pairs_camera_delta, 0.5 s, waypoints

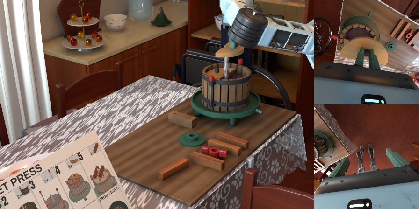R 646 -450 2083, 3 91 42, 80 -27 54, 110. L 283 -222 1857, 3 91 42, -47 38 -80, 15. Base. Camera 906, -3 -91 -42

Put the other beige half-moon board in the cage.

R: position x=+0 y=+0 z=+0 | L: position x=+35 y=+64 z=+39 rotation rx=+0.4 ry=+9.5 rz=+4.2 grip=-15 | base forward=+0 left=+0 turn_left=+0.0
